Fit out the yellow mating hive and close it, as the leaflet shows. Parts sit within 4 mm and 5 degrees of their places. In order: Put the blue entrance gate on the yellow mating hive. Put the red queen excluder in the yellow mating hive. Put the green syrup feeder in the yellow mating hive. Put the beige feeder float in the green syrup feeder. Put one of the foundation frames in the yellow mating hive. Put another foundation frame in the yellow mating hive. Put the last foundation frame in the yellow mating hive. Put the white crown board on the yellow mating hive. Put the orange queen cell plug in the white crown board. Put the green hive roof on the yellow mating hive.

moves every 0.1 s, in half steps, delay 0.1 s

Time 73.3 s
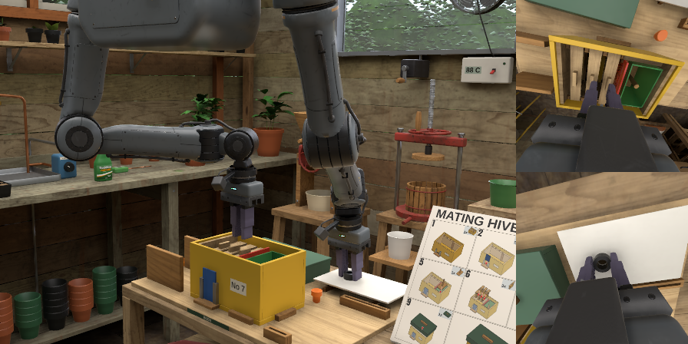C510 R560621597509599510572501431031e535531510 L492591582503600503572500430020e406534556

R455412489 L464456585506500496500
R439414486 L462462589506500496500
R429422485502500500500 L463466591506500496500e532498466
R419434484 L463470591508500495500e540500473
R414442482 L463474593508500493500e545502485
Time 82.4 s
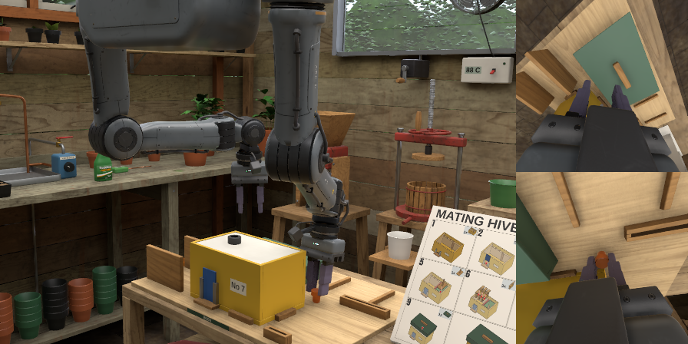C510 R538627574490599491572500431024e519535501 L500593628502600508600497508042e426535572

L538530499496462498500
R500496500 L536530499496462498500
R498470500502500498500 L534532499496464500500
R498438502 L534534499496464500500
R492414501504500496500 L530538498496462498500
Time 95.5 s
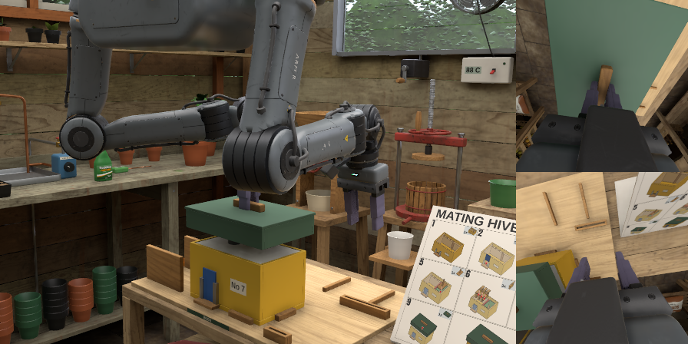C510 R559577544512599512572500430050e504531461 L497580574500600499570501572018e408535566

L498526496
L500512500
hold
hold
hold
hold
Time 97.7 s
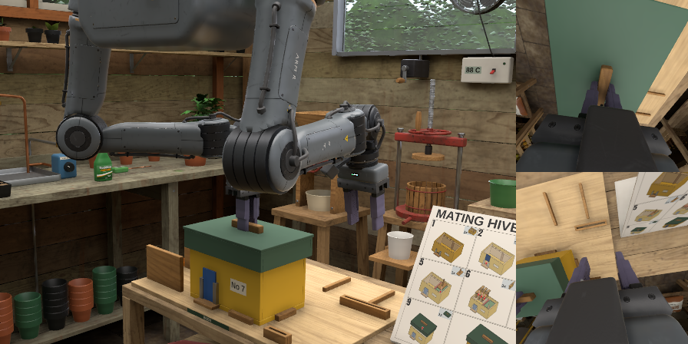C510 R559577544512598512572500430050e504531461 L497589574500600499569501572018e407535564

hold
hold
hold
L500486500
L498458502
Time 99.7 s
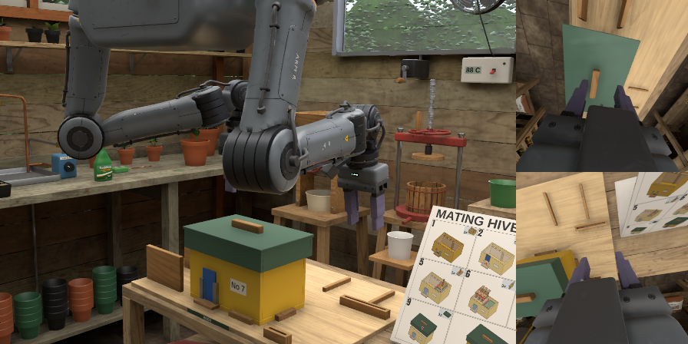C510 R559577544512598512572500430050e504531461 L492567583500600499569501572051e406535567

done
